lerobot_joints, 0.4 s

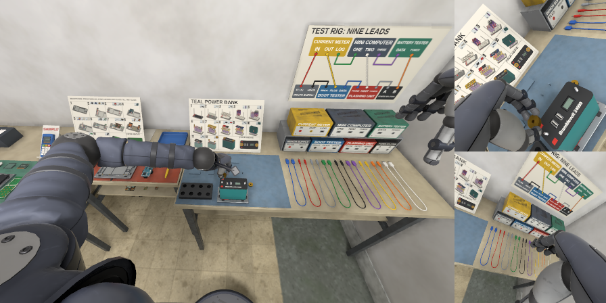R joints 113 53 -69 121 -93 102 -114, 444 -192 560, 0 0 -100, 100 0 0, 96, tips 15 -12 123, 21 106 124, 4 106 125, -13 107 122, -28 104 102. L joints 68 51 -95 109 32 -56 71, 537 193 154, 0 0 -100, -99 11 0, 14, tips 15 -31 124, 24 -60 125, 6 -60 125, -10 -43 56, -22 -42 51. Torso joints 881. Base. Camera 126 28 741, 66 24 -71, 34 -94 0
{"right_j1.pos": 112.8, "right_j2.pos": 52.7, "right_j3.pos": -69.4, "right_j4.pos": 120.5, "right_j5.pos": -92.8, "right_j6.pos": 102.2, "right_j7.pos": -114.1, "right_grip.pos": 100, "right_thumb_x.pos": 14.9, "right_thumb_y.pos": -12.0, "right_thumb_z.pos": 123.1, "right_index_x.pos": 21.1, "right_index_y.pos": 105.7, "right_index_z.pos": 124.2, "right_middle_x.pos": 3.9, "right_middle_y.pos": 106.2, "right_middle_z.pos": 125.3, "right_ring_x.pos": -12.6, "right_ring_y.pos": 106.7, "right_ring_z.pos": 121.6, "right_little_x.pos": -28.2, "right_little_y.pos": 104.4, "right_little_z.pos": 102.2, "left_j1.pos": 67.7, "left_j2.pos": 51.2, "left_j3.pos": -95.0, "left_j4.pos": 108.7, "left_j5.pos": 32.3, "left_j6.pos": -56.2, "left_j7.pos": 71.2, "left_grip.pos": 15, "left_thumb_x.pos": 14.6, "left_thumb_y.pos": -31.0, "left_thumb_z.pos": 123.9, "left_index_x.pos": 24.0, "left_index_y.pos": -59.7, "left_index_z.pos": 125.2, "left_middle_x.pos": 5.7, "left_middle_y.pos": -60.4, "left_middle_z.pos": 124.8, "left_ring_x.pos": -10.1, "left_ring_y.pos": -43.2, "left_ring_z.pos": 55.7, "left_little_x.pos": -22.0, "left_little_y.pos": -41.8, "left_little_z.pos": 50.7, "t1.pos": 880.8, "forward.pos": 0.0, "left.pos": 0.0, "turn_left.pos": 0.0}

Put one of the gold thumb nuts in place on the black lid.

{"right_j1.pos": 112.9, "right_j2.pos": 52.7, "right_j3.pos": -69.4, "right_j4.pos": 120.5, "right_j5.pos": -92.7, "right_j6.pos": 102.2, "right_j7.pos": -114.1, "right_grip.pos": 100, "right_thumb_x.pos": 14.9, "right_thumb_y.pos": -11.9, "right_thumb_z.pos": 123.1, "right_index_x.pos": 21.1, "right_index_y.pos": 105.6, "right_index_z.pos": 124.3, "right_middle_x.pos": 3.9, "right_middle_y.pos": 106.2, "right_middle_z.pos": 125.3, "right_ring_x.pos": -12.6, "right_ring_y.pos": 106.7, "right_ring_z.pos": 121.6, "right_little_x.pos": -28.2, "right_little_y.pos": 104.3, "right_little_z.pos": 102.2, "left_j1.pos": 64.7, "left_j2.pos": 50.2, "left_j3.pos": -94.2, "left_j4.pos": 110.5, "left_j5.pos": 27.3, "left_j6.pos": -63.9, "left_j7.pos": 81.4, "left_grip.pos": 0, "left_thumb_x.pos": 15.6, "left_thumb_y.pos": -40.0, "left_thumb_z.pos": 121.9, "left_index_x.pos": 22.7, "left_index_y.pos": -53.2, "left_index_z.pos": 123.0, "left_middle_x.pos": 5.7, "left_middle_y.pos": -56.5, "left_middle_z.pos": 123.7, "left_ring_x.pos": -10.2, "left_ring_y.pos": -43.1, "left_ring_z.pos": 55.4, "left_little_x.pos": -21.4, "left_little_y.pos": -41.2, "left_little_z.pos": 51.2, "t1.pos": 880.2, "forward.pos": 0.1, "left.pos": 0.0, "turn_left.pos": 0.0}
